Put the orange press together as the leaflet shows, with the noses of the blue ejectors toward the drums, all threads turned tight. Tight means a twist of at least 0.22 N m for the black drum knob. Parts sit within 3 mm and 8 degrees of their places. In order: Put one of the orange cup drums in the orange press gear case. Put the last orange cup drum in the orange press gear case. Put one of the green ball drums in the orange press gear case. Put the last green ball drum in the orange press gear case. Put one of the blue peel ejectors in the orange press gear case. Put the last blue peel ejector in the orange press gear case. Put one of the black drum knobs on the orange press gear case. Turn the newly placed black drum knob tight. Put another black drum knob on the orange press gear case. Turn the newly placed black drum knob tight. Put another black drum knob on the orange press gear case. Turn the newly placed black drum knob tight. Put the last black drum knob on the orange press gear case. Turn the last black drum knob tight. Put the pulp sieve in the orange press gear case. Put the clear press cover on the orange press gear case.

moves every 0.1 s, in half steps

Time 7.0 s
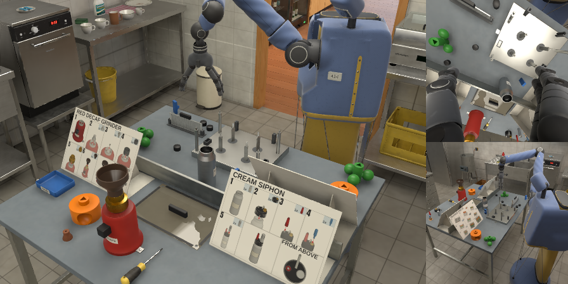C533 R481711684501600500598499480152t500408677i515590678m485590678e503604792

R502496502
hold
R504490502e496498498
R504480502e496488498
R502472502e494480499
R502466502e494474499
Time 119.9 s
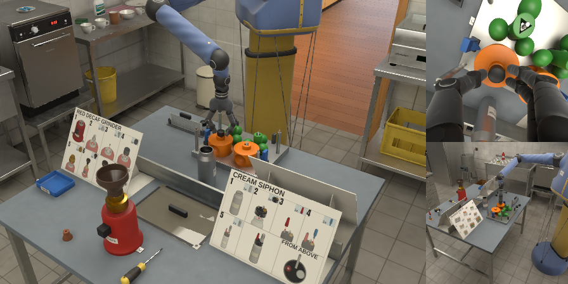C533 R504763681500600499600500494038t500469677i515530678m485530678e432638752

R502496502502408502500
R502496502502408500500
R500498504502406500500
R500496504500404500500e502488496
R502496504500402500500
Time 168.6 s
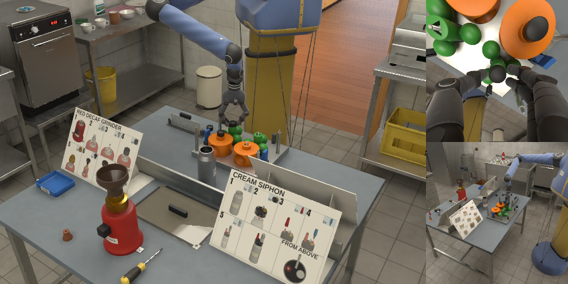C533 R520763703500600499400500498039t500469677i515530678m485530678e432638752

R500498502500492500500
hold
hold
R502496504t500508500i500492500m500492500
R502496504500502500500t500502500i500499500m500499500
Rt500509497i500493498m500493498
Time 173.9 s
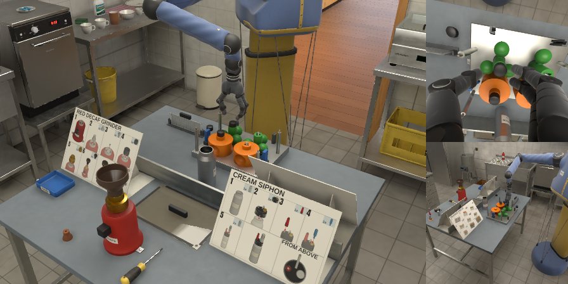C533 R517752706500600499590499457057t500459676i515538678m485539678e428637757

R471472544500434502500
R470482548502434502500i500501500
R470484550502432500500
R470488550502432500500
R468490552502432500500
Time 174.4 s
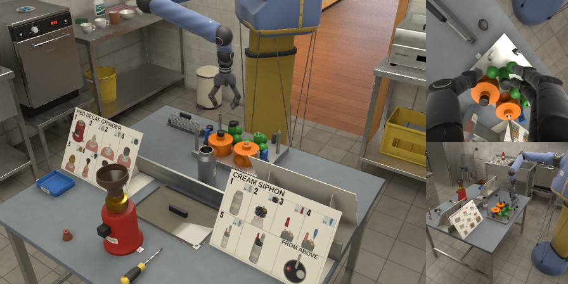C533 R509748717500600499599500513057t500459676i515539678m485539678e419633769

R468490552502432500500
R468488550500432500500
R468488550500432502500e472478552
R470490550502434502500e474478550
R470494550502432500500e473482558
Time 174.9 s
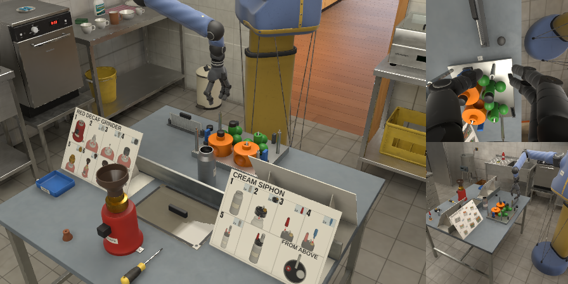C533 R499746732500600499567501574057t500459676i515539678m485539678e412628783

R468498552502432500500e473486562
R466504552500432500500e475484563
R470512548500432500500e479484557
R475526541502432500500
R482538532502434500500
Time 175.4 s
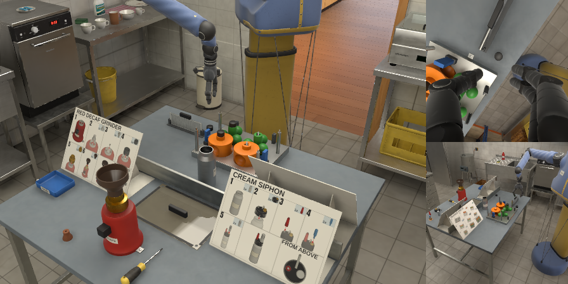C533 R491750743500600500514500599057t500459676i515539678m485539678e406625796

R490550519500446500500
R495560509500460500500
R498578504500478500500
R500590502
R502584504
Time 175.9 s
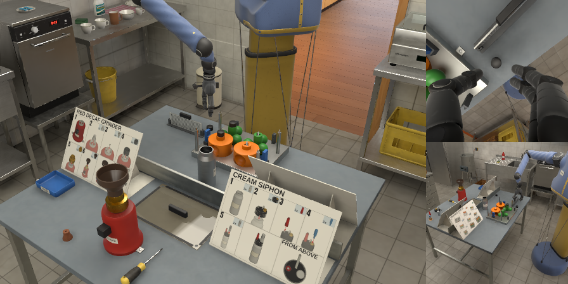C533 R489772745500600501483499599057t500459676i515539678m485539678e408630793

R500572504498500498500
R502552502
R500532504498500500500
R502514504
hold
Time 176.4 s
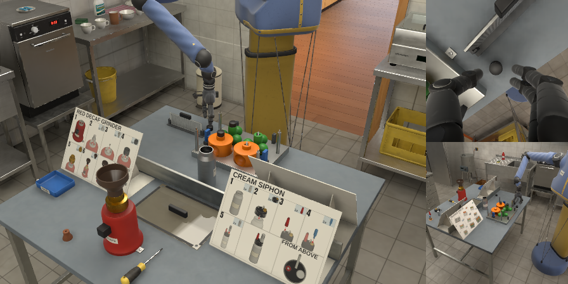C533 R490783745500600500483500599057t500459676i515539678m485539678e410636789

hold
hold
R504512500t500504500i500495500m500496500
R506528497
R506538497t500504500i500495500m500496500
R504538500t500504500i500495500m500496500
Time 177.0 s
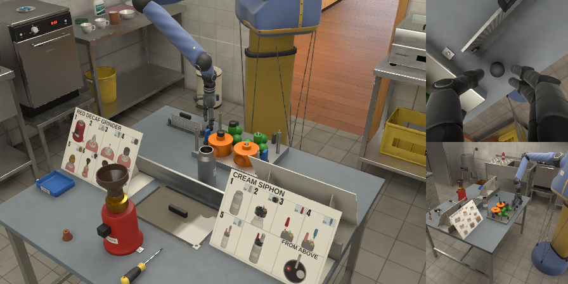C533 R490789745500600500483500599050t500463676i515535678m485536678e411639787

R502532502t500504500i500495500m500496500
R500520502t500504500i500495500m500496500
R500510502t500504500i500495500m500496500
Rt500504500i500495500m500496500
Rt500504500i500495500m500496500
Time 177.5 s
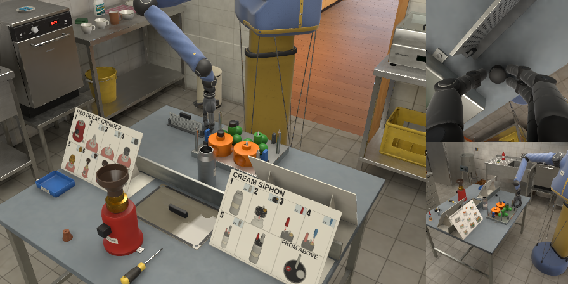C533 R490794744500600500483500599039t500468676i515529678m485531678e412641785

Rt500504500i500495500m500496500
R502496502t500504500i500495500m500496500
Rt500504500i500495500m500496500
Rt500501500i500495500m500496500
Rt500499500i500501500m500496501
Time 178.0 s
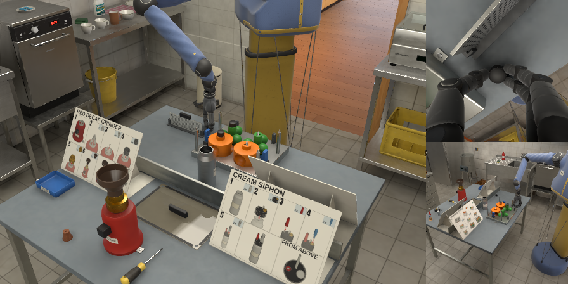C533 R490794744500600500483500599028t500473677i515523678m485525678e412641785

Ri500501500
Rt500504499i500496499m500499500
R502494502t500513496i500490497m500494497
R502474502500498498500t500512496
R502450504498492496500t500512496i500490497m500492497
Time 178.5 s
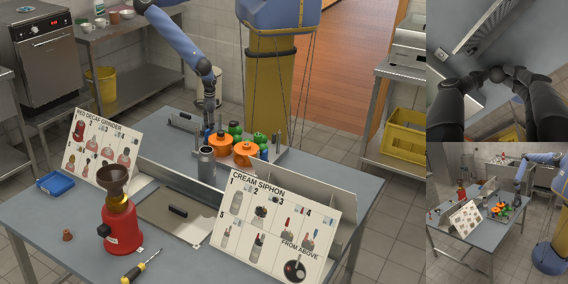C533 R490792744501600500482500598026t500474676i515521678m485523678e412640786

R500420504495478493500t500513496i500488496m500490497
R500394504493464489500t500514495i500487495m500489496
R500376502490458487500t500515495i500487495
R506370499490454487500t500518494i500485495m500487496
R518374484493452493500t500520492i500484494m500486495
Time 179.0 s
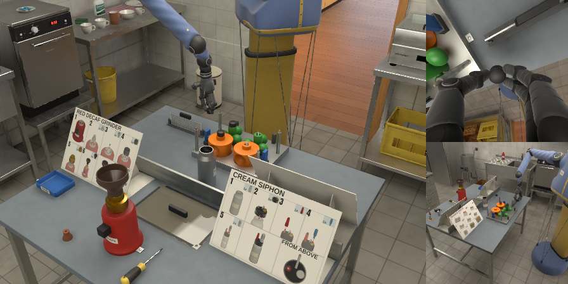C533 R490768745509599494457509590025t500474676i515521678m485523677e404624804

R534382466496452498500t500521492i500483494m500485495
R560408442496454502500
R577438424496454502500e528526412
R588470413497452504500e540532384
R601486399495448505500t500518493i500485494m500486495
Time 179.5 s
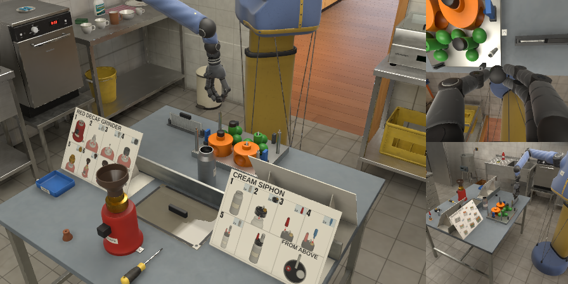C533 R505744729513599494420514559024t500475676i515521678m485523677e408627790

R603502403495450505500t500515495i500487496m500489497
R596510410495452505500t500517494i500485495m500487496
R594508412495454505500t500519493i500484494m500485495
R594510412495454509500t500520492i500483493m500484494e585526383
R591514417499456512500e596524382
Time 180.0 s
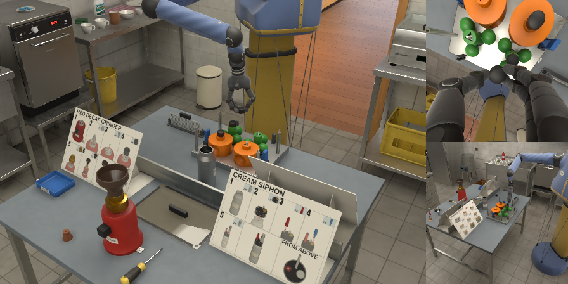C533 R529746706511599495403512521024t500475676i515521678m485523677e430636755

R581518424502460514500i500483494e603516389
R571524437502464514500e599498401
R553526451501472512500e587478419
R531526472501480510500e562474444
R513522490501490506500e533488472
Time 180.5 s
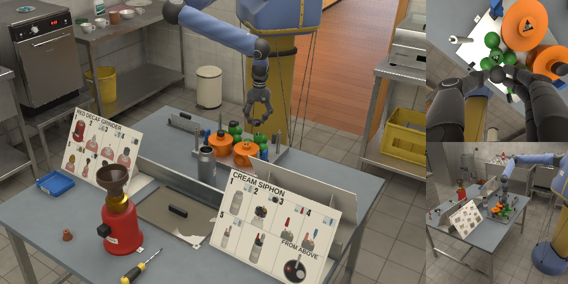C533 R548754687499600500401499487024t500475676i515521678m485522677e454634730

R504514502e511498491
Rt500518493i500484494m500486495e500502500
Rt500514495i500488496m500490496
hold
R504498502
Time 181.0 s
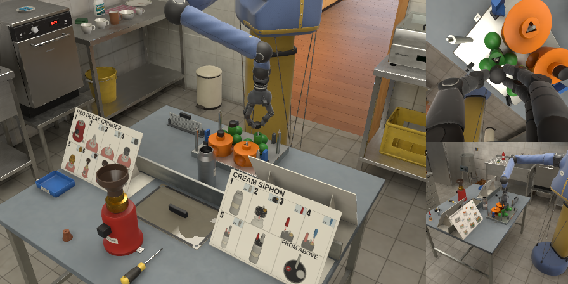C533 R548756687499600500401499486025t500475676i515521678m485523677e456634729

R504500498498498500500m500489497
R503500494
R505502493
R505502493
R505502493
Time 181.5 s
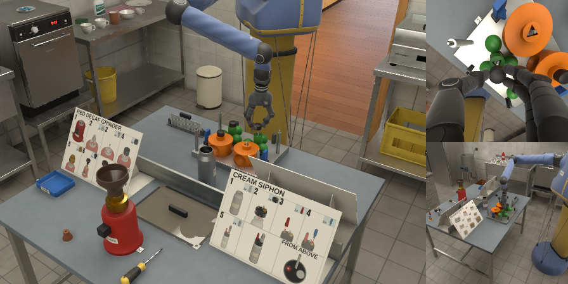C533 R549757685499600499401499485025t500475676i515521678m485523677e457635728

R505502491
R505502491
R503500494
R503500494
R503502494
